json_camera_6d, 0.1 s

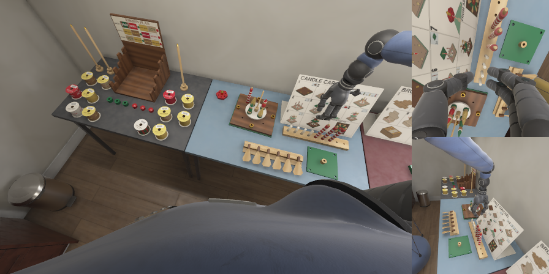R 594 -128 893, 0 51 86, -13 85 -50, 27, tips 0 -26 177, 15 24 178, -15 24 178. Base. Camera 931, -1 -48 -88
{"arm": {"position": [0.594, -0.128, 0.893], "rotation": [0.991, 0.114, -0.069, -0.133, 0.853, -0.504], "gripper": 0.027, "thumb": [0.000, -0.026, 0.177], "index": [0.015, 0.024, 0.178], "middle": [-0.015, 0.024, 0.178]}, "base": [0.000, 0.000, 0.000]}

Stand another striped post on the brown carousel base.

{"arm": {"position": [0.635, -0.100, 0.885], "rotation": [0.968, 0.219, -0.126, -0.253, 0.833, -0.493], "gripper": 0.027, "thumb": [0.000, -0.026, 0.177], "index": [0.015, 0.024, 0.178], "middle": [-0.015, 0.024, 0.178]}, "base": [0.000, 0.000, 0.000]}
